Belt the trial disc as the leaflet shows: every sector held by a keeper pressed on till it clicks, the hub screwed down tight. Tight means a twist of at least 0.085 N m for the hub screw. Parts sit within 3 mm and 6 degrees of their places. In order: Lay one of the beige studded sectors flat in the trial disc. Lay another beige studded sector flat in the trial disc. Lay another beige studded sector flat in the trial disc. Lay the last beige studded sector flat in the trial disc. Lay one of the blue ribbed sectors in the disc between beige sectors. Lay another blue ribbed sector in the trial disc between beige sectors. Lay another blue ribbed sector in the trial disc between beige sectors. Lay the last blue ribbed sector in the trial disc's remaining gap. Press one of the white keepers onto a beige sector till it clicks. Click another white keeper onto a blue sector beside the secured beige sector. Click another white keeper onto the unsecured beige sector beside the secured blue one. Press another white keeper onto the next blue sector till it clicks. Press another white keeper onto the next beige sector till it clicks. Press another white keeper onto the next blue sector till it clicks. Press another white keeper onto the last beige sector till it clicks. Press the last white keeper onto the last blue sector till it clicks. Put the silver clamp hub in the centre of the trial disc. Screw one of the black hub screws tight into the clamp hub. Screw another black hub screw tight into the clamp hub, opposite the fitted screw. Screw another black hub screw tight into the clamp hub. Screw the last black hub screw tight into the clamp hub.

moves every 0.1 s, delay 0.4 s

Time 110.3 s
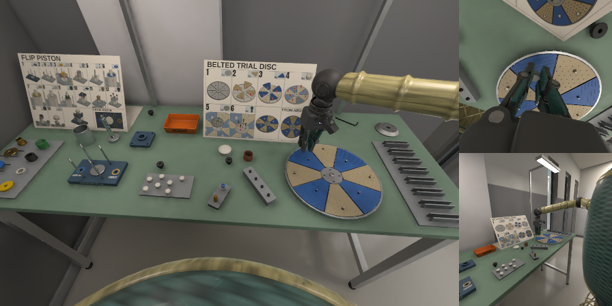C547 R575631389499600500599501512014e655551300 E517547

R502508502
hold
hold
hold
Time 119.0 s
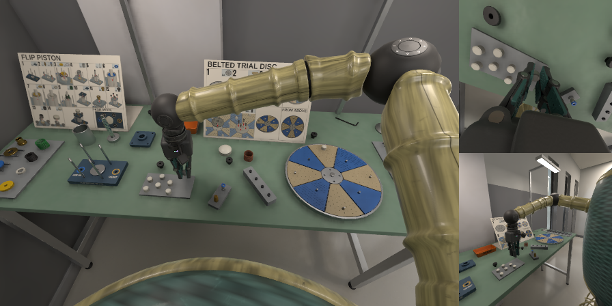C547 R467632360500600501599500510014e585544342 E517547

R563500511500500500500e552502475
R563500512e550502473
R563500512e548501471
R563500512e545503470
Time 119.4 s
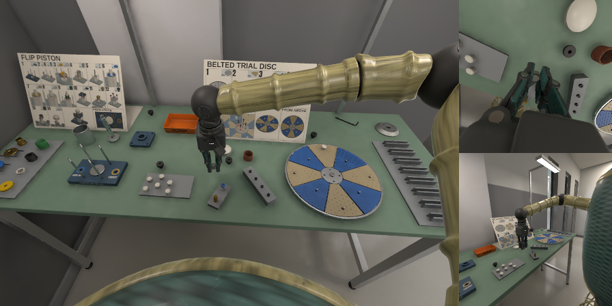C547 R497631365500600500599500510014e609544334 E517547

R563499512e543505469
R563500512e539504469
R563500512e536503468
R562500512e534504468
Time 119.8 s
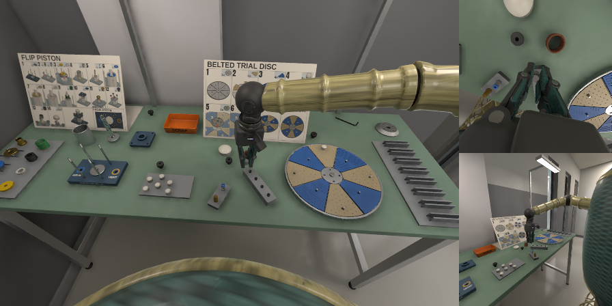C547 R521631370499600500599501510014e631546321 E517547

R561500511e531506469
R557500510e526505472
R550502509e521505476
R531507506e512504486
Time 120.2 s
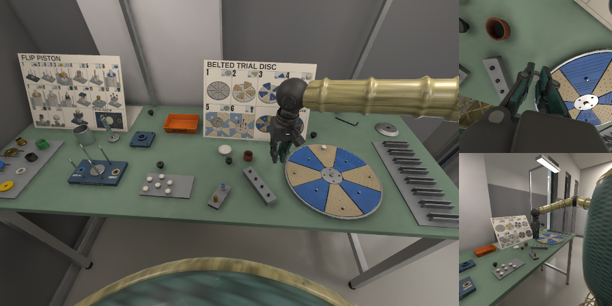C547 R548631375499600500599501510014e647548307 E517547

R514512503e504505496
R503509501e501504500
hold
hold
